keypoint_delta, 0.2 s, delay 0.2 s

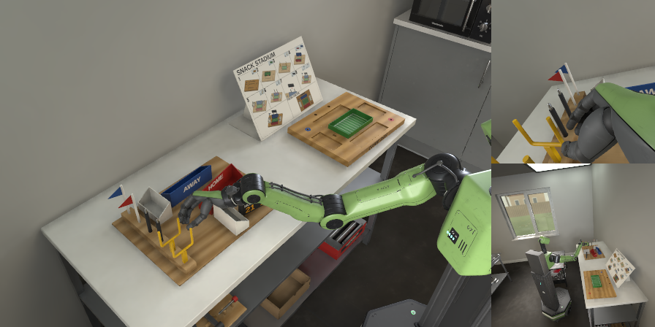R -177 947 837, -59 60 -54, -69 -2 72, 18, tips 15 30 124, 21 64 125, 4 63 125, -13 64 122. Base. Camera 1917, 0 65 76, 100 0 0

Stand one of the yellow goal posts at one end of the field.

R478515483506496490498497495t500500500i500500500m500500500r500500500 B500500500
